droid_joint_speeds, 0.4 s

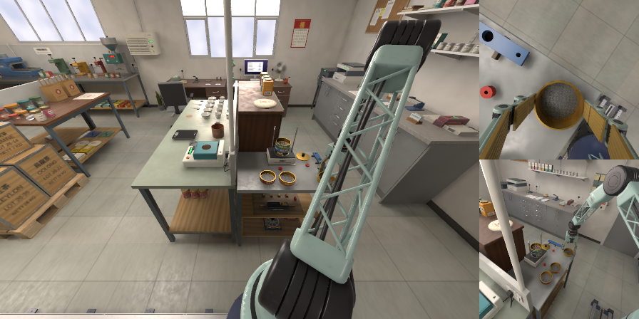R joints 75 51 99 0 30 -149, 244 -779 42, 0 0 -100, -97 26 0, 106. Torso joints 224. Base. Camera 45 155 805, 59 -50 -63, -65 -76 0

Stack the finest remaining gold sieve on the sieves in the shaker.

[0.00, -0.06, 0.01, 0.00, 0.05, 0.00, 0.47, 0.000, 0.000, 0.000, 0.000]
